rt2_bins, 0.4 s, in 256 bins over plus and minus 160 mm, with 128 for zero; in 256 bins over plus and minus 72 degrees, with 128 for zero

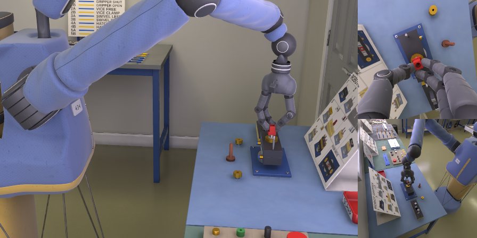R 800 -33 136, -4 -1 -100, -87 49 3, 4, tips 0 -15 177, 15 18 179, -15 6 176. Base. Camera 500 -1492 680, -1 94 -34, 100 1 1

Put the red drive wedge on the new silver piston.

0 128 128 121 128 128 128 255 128 125 129 128 131 129 128 128 128 128 128 128
